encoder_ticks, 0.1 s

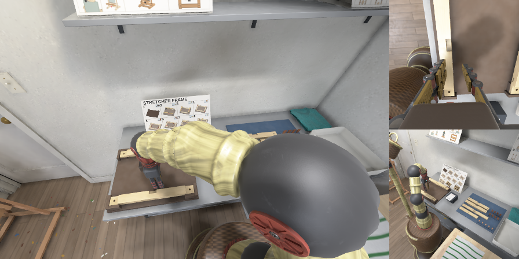R joints -49 -4 30 104 1 50 -49, 333 354 951, 0 1 -100, 99 14 0, 37. Torso joints 125. Base. Camera 52 194 1614, 66 -1 -75, -1 -100 0
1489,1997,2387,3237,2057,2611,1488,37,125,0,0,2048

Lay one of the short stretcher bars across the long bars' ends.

1565,1965,2377,3258,2046,2638,1420,35,125,0,0,2048
